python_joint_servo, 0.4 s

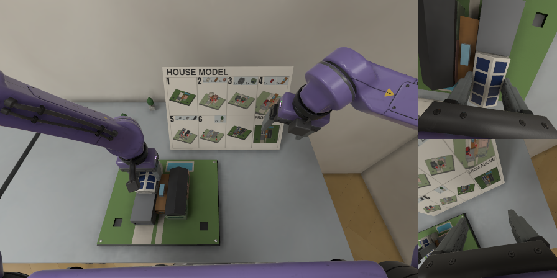R joints 112 66 86 132 60 106 48, 424 -200 1043, 29 4 -96, -25 -96 -11, 80. L joints 147 17 19 130 -41 -37 62, 379 182 880, 0 1 -100, 2 100 1, 57. Torso joints 729. Base. Head -1 55. Camera 122 -2 1434, 57 -1 -82, -3 -100 0
right.servo_j([1.963, 1.157, 1.497, 2.298, 1.050, 1.843, 0.830])
right.gripper.move(0.080)
left.servo_j([2.566, 0.290, 0.324, 2.269, -0.721, -0.640, 1.077])
left.gripper.move(0.057)
torso.move(0.729)
base.move(0.000, 0.000, 0.000)
head.move(-0.025, 0.959)

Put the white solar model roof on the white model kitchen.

left.servo_j([2.551, 0.279, 0.319, 2.265, -0.733, -0.621, 1.079])
left.gripper.move(0.047)
